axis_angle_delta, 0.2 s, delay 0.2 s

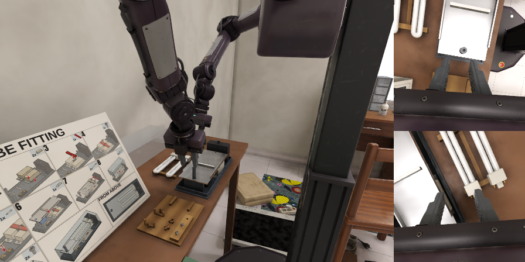R 368 -21 101, 9 33 -94, 93 -36 -4, 46. L 288 172 121, 3 -36 -93, -100 -8 0, 30. Base. Camera 24 727 454, 37 -86 -35, -91 -40 2

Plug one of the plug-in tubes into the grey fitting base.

right position: 2.3 -1.7 -1.3; rotation: 0.22 -0.12 0.97 16.9
left position: -0.3 -1.3 -0.9; rotation: -0.15 0.01 -0.99 5.0
base: 0.0 0.0 0.0
